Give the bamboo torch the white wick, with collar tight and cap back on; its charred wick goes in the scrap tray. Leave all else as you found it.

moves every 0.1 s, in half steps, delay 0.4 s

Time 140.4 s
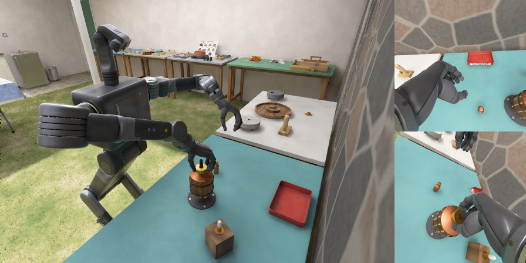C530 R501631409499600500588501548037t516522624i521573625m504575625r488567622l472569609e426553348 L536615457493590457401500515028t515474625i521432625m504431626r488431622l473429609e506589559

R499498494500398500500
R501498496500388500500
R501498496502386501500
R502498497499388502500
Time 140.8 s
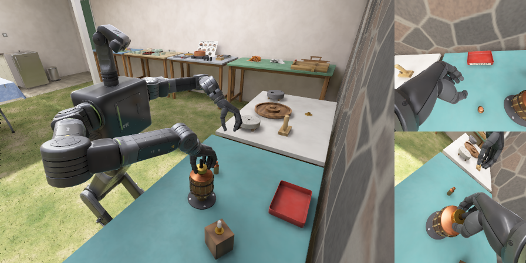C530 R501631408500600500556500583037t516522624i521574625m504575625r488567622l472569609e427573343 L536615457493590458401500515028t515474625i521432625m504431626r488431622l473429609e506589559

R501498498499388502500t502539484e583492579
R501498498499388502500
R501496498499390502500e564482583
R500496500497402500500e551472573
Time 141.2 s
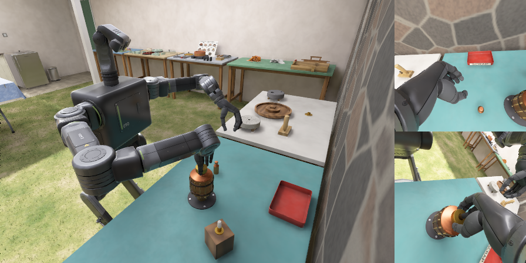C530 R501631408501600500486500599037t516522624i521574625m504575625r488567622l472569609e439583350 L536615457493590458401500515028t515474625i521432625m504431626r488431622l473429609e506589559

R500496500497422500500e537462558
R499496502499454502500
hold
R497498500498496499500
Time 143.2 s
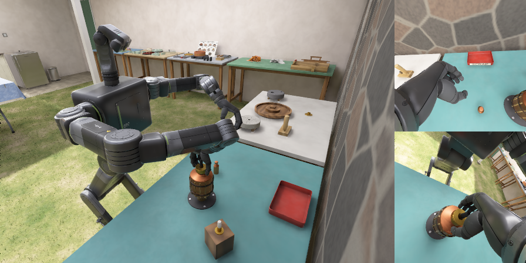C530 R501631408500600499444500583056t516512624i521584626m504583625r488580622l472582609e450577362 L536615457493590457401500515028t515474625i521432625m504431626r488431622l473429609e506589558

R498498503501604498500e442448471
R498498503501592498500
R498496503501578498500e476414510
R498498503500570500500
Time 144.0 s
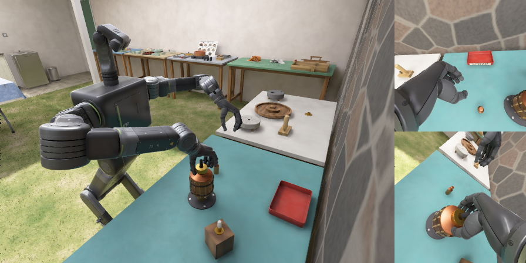C530 R501631408500600500570500572054t515512624i521581626m504581625r488581622l472583609e426561345 L536615457493590458401500515028t515474625i521432625m504431626r488431622l473429609e505589559

R499500502500566500500e513540485
R501498498501584498500e527552490
R504496498501600498500
R504494501501608498500
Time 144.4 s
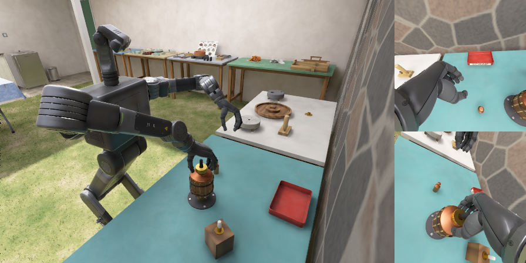C530 R501631409499600499592501540054t515512624i521581626m504581625r488581622l472583609e427545353 L536615457493590457401500515028t515474625i521432625m504431626r488431622l473429609e506589558

R503496502500610500500e573488570
R502498501500610500500
R500498500497610500500e569494582
R498498499499610502500
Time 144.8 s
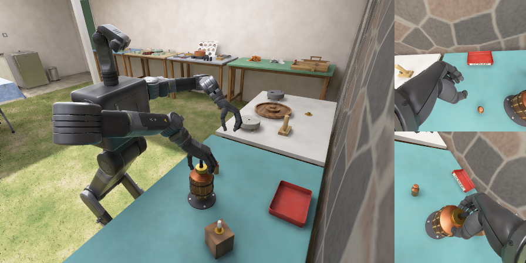C530 R501631408500600500598500482054t515512624i521581626m504581625r488581622l472583609e432552352 L536615457493590458401500515028t515474625i521432625m504431626r488431622l473429609e506589558

R498498499499604502500e555510571
R497500498500592500500
R497498498500570500500t500505501i500495500m500495500r500495500l500495500
R497500498500538500500t500511501i500489500m500489500r500489500l500489500
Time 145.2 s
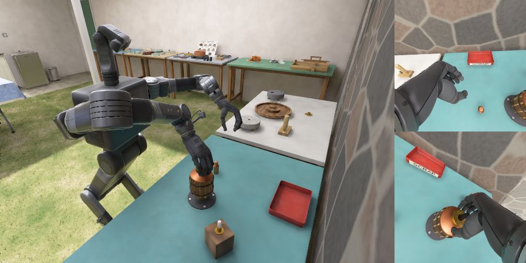C530 R502631409500600500559500419054t515512624i521581626m504581625r488581622l472583609e446551366 L536615457493590458401500515028t515474625i521432625m504431626r488431622l473429609e506589558

R498498499500516500500t500512500i500488500m500488500r500488500l500488500
Rt500512500m500489500l501493500
R497498500500502500500t501513497i500492498m500497498
R496498502500500500500t503529491i499485496m500493497
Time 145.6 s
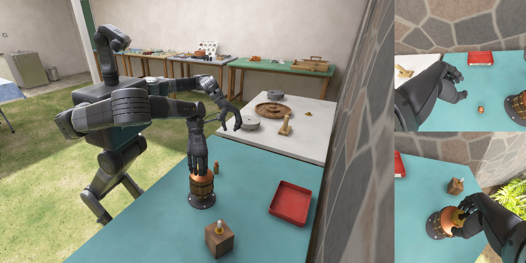C530 R502631409500600500505500400049t515514625i521579626m504578625r488579622l472580609e455554377 L537615457493590457401500515028t515474625i521432625m504431626r488431622l473429609e506589558

R496500502500486500500t505543482i499477492m501488495
R496498499500458500500t503535487i499480494m501489496e484486481
R496496499500428500500t501526492i499482495m501489497
R494496498502408501500
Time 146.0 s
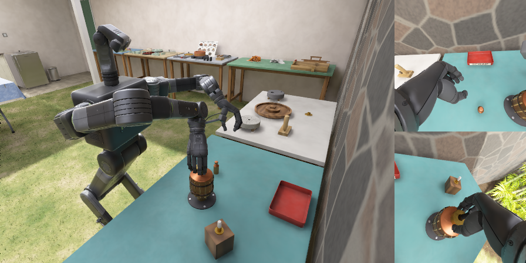C530 R503631408500600500501500400039t515520625i522573626m504574626r488568622l473571609e456555378 L536615457493590458401500515028t515474625i521432625m504431626r488431622l473429609e506589558

R494496498502396501500t502531490i498480495m500488497e448484438
R494496498501392498500t502535487i498478494m500487496
R494496498501390498500t502539484i499476493m501487496
R494496498500390500500e427508423
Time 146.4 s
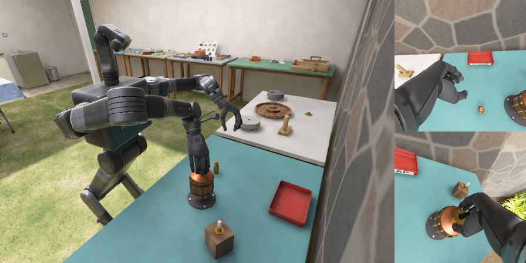C530 R503631409500600499527499404037t516522624i522573626m504575625r488568622l473571609e453553375 L536615457493590457401500515028t515474625i521432625m504431626r488431622l473429609e506589558

R495496497500390500500
R495496497500394500500m501486496e435508446
R495496497502400501500e447496464
R496496495502416501500
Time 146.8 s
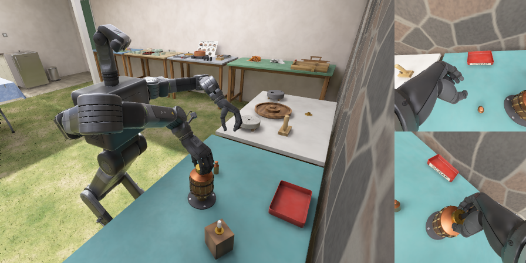C530 R502631409500600500589500455037t517522624i522573625m504575625r488568622l473571609e441551361 L536615457493590457401500515028t515474625i521432625m504431626r488431622l473429609e506589558

R498496496503430500500
R498496496501436498500
R500496497501436498500e494568471
R500496497502434501500e499596467
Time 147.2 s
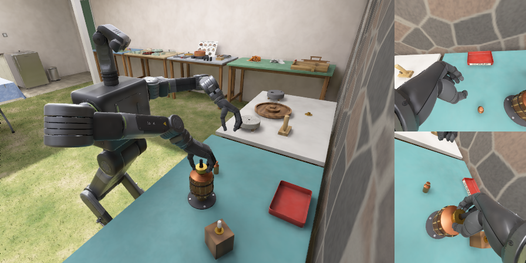C530 R501631409499600499597501524036t516523624i523573626m504575626r488568622l473571609e429552350 L536615457493590457401500515028t515474625i521432625m504431626r488431622l473429609e506589558

R499496494502430501500
R499496494502422501500
R501496496499412502500
R501496496499402502500e559548530
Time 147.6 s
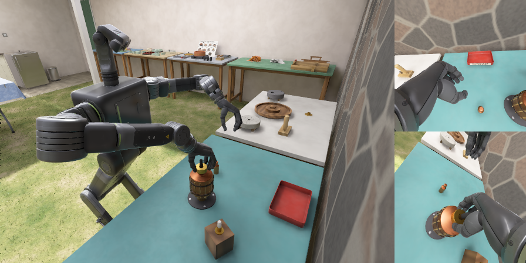C530 R501631409501600499577500564036t516522624i523573626m504575626r488568622l473571609e425558346 L536615457493590457401500515028t515474625i521432625m504431626r488431622l473429609e506589558

R501496496502394501500 Le500496500
R501496496502390501500
R501494498499390502500
R501496498499390502500e582508578
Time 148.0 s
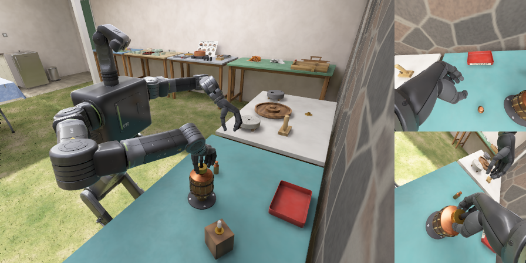C530 R501631408500600499531501595036t516523624i523573626m504575626r488568622l473571609e429574344 L536615457493590458401500515028t515474625i521432625m504431626r488431622l473429609e506589558

R501496498499390502500t501537485m501485494
R500494500499398502500e564496578
R500494500499408502500
R499494502499434502500e533488551
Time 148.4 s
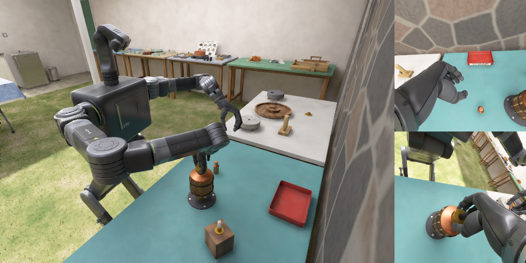C530 R501631407501600500458500591036t516523624i523573626m504575626r488568622l473571609e443579354 L536615457493590458401500515028t515474625i521432625m504431626r488431622l473429609e505588559

R497490500499466502500
Re505480513
Rt505534488i497477493m500485496
R497496500t504526492i497482495m500487497
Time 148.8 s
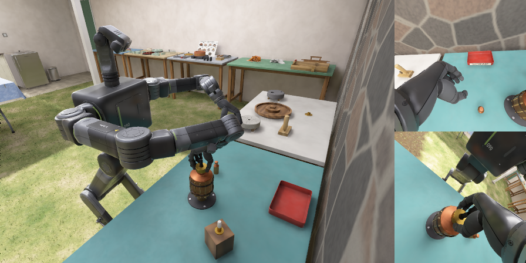C530 R502630407500600500411500545036t514523624i523573626m505576625r488568622l473571609e455579368 L537615457493590458401500515028t515474625i521432625m504431626r488431622l473429609e506589558

Rt505525493
hold
R498494499
R496480499
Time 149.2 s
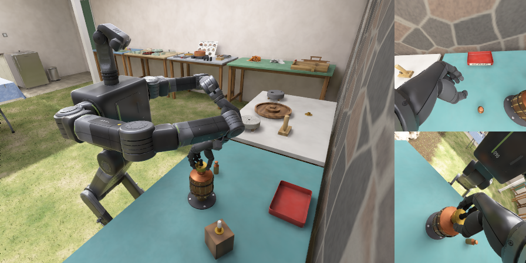C530 R502629407500600500407500537037t514523624i522573626m505576625r488568622l473571609e457576371 L536615457493590457401500515028t515474625i521432625m504431626r488431622l473429609e505588559

R496462499t502528492i499483496m500490497 L495496497m500501500r500501500l500501500
R496446499 L486494485
R498434499 L473492469
R494432498500500497500t502530491i499482496m501489497e495454504 L460490446
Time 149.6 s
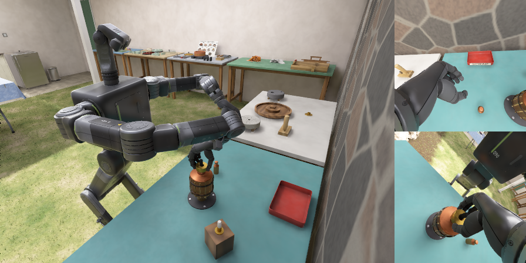C530 R502629407499600500407499537037t516521624i521573625m504574625r488568622l473571609e457576372 L536615457493590458401500515028t515474625i521432625m504431626r488431622l473429609e505588559

R484436496501504496500t502534488i499480494m501488496e484444491 L448488428
R452458488498510489500t503537486i499477493m501487496e453452449 L437486416
R421480480498516482500t504539485i499476493m501486496e424470411 L432482409
R395500474500522476500e401486392 L428484409
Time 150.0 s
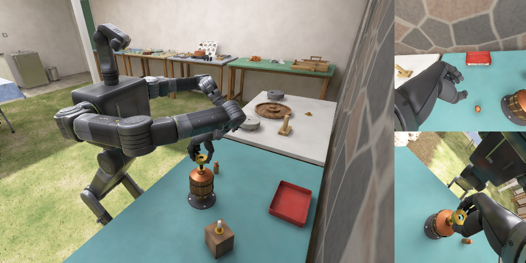C530 R502618407500600500407500537037t516521624i521573625m504574625r488568622l473571609e457572372 L534614453494590457401500515027t515474625i521432625m504432626r488432622l473430609e507588556

R388506474501524474500e385490396 L429482407
R386510477501524474500e382504408 L429484410
R389510480499524474500e378512420 L433484412
R396510480499522477500 L438486418
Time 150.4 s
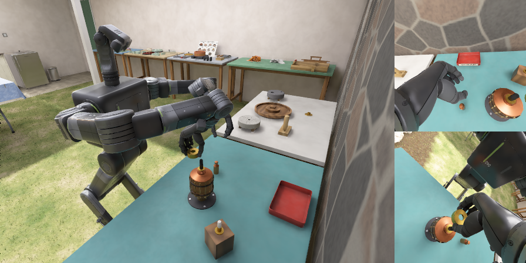C530 R492612405509600498411509544037t515522624i522573625m504575625r488568622l473571609e448563363 L522612437493590458401500515027t515474625i521432625m504432626r488432622l473430609e515588539

R408508481500520480500 L447492430e495484408
R429504486500516483500 L465506456
R451504492499510487500 L484518481
R476502500t503535487i498478493 L497518498500500500500
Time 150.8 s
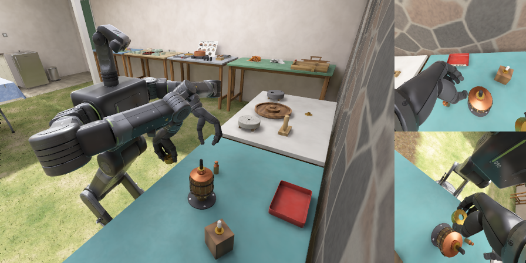C530 R473613401525597495421523556036t515522624i522573625m504575625r488568622l473571609e425563344 L509609421494590458401500515027t515474625i521432625m504432626r488432622l473430609e519586515

R492498504500502500500t502527491i498482495m501488496 L501508506
Rt502526492i498483495m501489496
Ri499483496
hold
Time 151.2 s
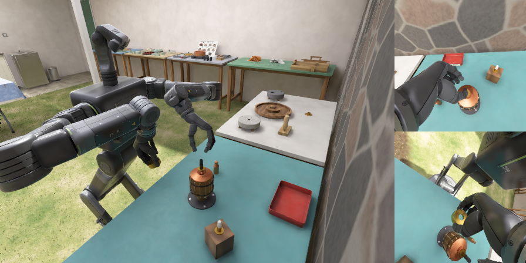C530 R457615397537593491432533565037t515522624i522573625m504575625r488568622l473571609e406565336 L501611410494590458401500515027t515474625i521432625m504432626r488432622l473430609e518584502

hold
hold
hold
hold
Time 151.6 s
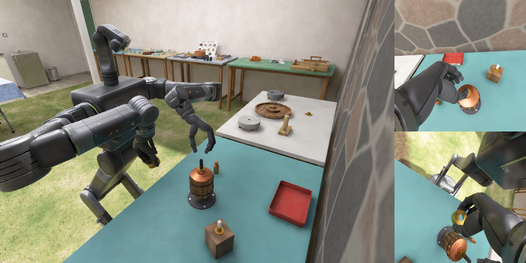C530 R457615397536593491432533565037t515521624i521573625m504575625r488568622l473571609e404565336 L502612410494591458401500515027t515474625i521432625m504432626r488432622l473430609e518585502

R501498506 L501498506
R501498506
R501498506
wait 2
L500514500
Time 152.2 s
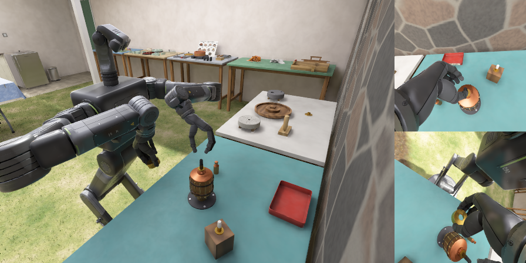C530 R457615397536593491432533565037t515522624i521573625m504575625r488568622l473571609e405565336 L502611410494591458401500515027t515474625i521432625m504432626r488432622l473430609e518585502

L500532497
L498548496
L498554496
L498550496
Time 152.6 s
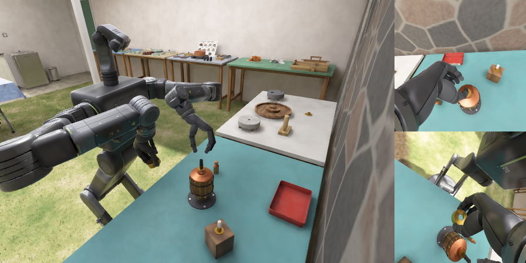C530 R458615397536593491432533565037t515522624i521573625m504575625r488568622l473571609e405565336 L502611411494591458401500515027t515474625i521432625m504432626r488432622l473430609e518585502

L498540496
L498520499
hold
hold
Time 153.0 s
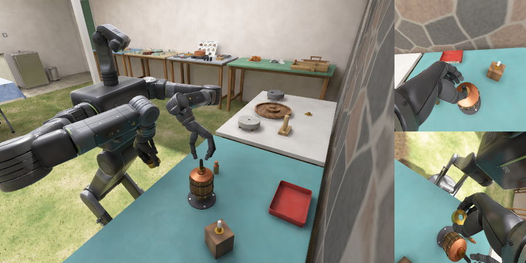C530 R458615397536593491432533565037t515522624i521573625m504575625r488568622l473571609e405565336 L502620409494591458401500515027t515474625i521432625m504432626r488432622l473430609e517590502

L498498503t500496500i500502500m500504500r500503500l500502500
Lt500494500i500505500m500506500r500505500l500505500
Lt500494500m500506500r500505500
Lt500494500i500505500m500506500r500505500l500505500
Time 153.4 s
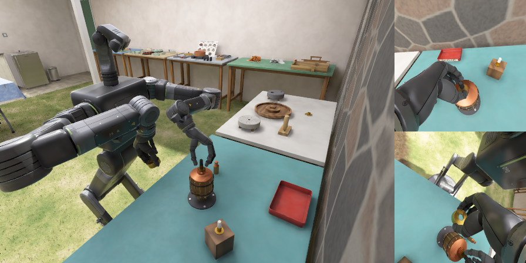C530 R458615397536593491432533565037t515522624i521573625m504575625r488568622l473571609e405565336 L502626409494591458401500515027t515474625i521432625m504432626r488432622l473430609e517594502

L499498502t500494500i500505500m500506500r500505500l500505500
Lt500495499i500505500m500506499r500505500l500505500
Lt500494499i500505500m500506499r500505500l500505500
Lt500499499i500505500m500501499r500505500l500505500
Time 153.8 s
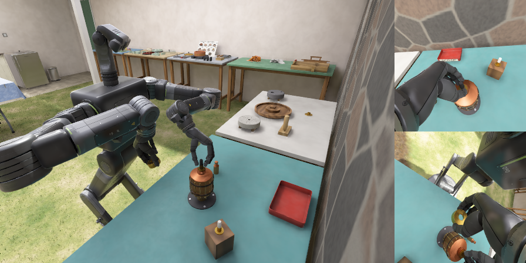C530 R458615397536593491432533565037t515522624i521573625m504575625r488568622l473571609e405565336 L502626409494591458401500515016t515469625i521436625m504438626r488437622l473434609e517594502

Li500505500r500505500l500505500
Lt500497499i500501499m500502499r500505500l500506500
Lt500491498i500502499m500504499
Lt501492498i500501499m500503499
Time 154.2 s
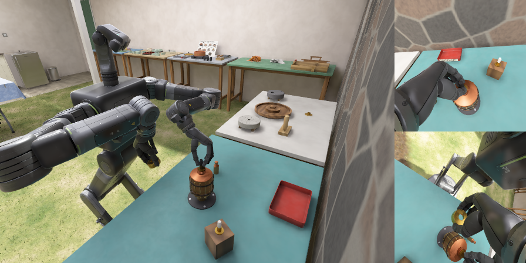C530 R458615397536593491432533565037t515522624i521573625m504575625r488568622l473571609e405565336 L502626408494591458401500515008t515465625i521442626m504443626r488443622l472440609e517594501

hold
hold
L499480504t500495499i499503499e503484502
L499458504e504470498
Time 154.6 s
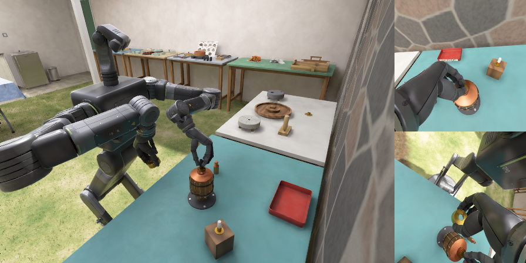C530 R458615397536593491432533565037t515522624i521573625m504575625r488568622l473571609e405565336 L502626408494591458401500515007t515465624i521443625m504443626r488448622l472447609e517594501

L499430502
L499414502
L499404502
L503404502501502498500
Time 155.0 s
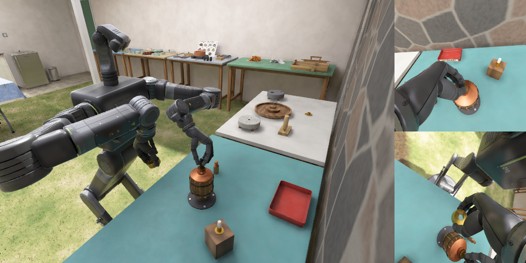C530 R458615397536593491432533565037t515522624i521573625m504575625r488568622l473571609e405565336 L502623409494591458401500515007t516464625i521442626m504443626r488449622l472447609e517593501

Rt501526492m501489497 L523420499506508495500e498448499
L547440497513514489500e498452506
L566468493517520483500e499466512
L579486493520522480500
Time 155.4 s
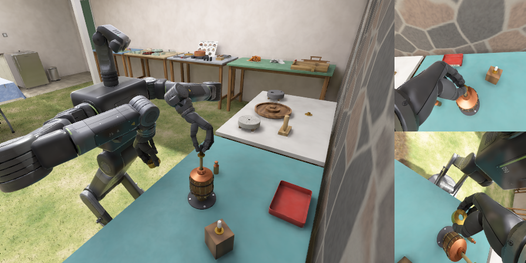C530 R458615397536593491432533565037t515522624i521573625m504575625r488568622l473571609e405566336 L502607408494591458401500515007t516465625i521443626m504443626r488449622l472447609e517584500

L585498492521524478500t499493498
L580506491522526479500i500504499m500503499
L576512490522526479500t499492498
L575518492521526478500
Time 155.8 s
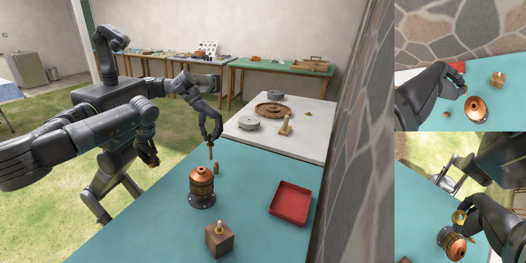C530 R458615397536593491432533565037t514522624i521573625m504575625r488568622l473571609e405565336 L510597407496594466403505524007t516465625i521443626m504443626r488449622l472447609e517575500

L571528494521524478500m501504499
L568538495522524479500e500502497
L565546492522526479500
L562548493521526478500
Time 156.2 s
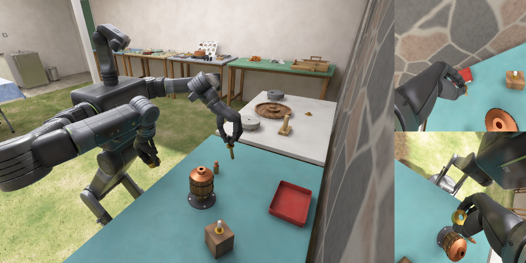C530 R458615397536593491432533565037t514522624i521573625m504575625r488568622l473571609e405565336 L529599405507598482411514544006t515464625i521443626m504442626r488449622l472447609e517574501

L559556493521526478500
L561554494522524476500
L561556494522524479500
L561556494522526479500
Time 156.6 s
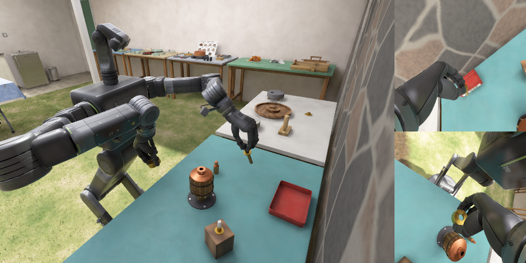C530 R458615397536593491432533565037t514522624i521573625m504575625r488568622l473571609e405565336 L544607404519598496423518561006t515464625i521443626m504442626r488449622l472447609e517574500

L561554494521526478500
L561554494521524478500t501493498m500505498
L561556494521526478500
L561556494522526479500
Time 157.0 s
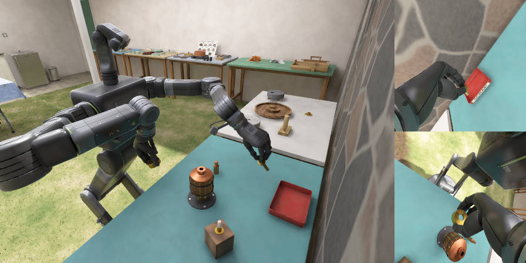C530 R458615397536593491432533565037t514522624i521573625m504575625r488568622l473571609e405565336 L557619402534594506438517577006t515464625i521443626m504442626r488449622l472447609e517579498

L562556495524526478500
L561556494521524478500
L560558496521524478500
L554556497520524480500
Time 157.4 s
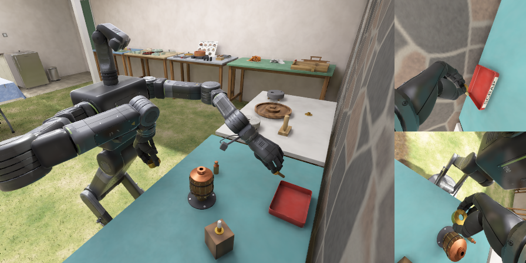C530 R458615397536593491432533565037t514522624i521573625m504575625r488568622l473571609e405565336 L570630401549586513455512589006t515464625i521443626m504443626r488449622l472447609e516584493

L537548500514516488500
L517540500505508494500
L503520502t500494498m500503498
Lt500495498i500503499
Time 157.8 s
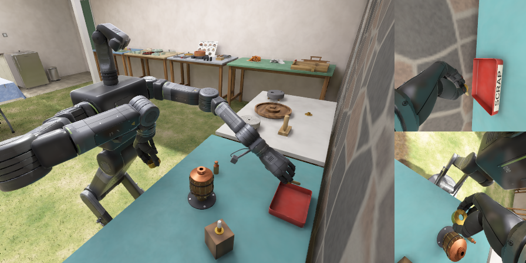C530 R458615397536593491432533565037t514522624i521573625m504575625r488568622l473571609e405565336 L583642399563576516472503596006t516464625i521443626m504443626r488449622l472447609e513590485

L499496504500500500500
hold
L499498502i500502499
hold
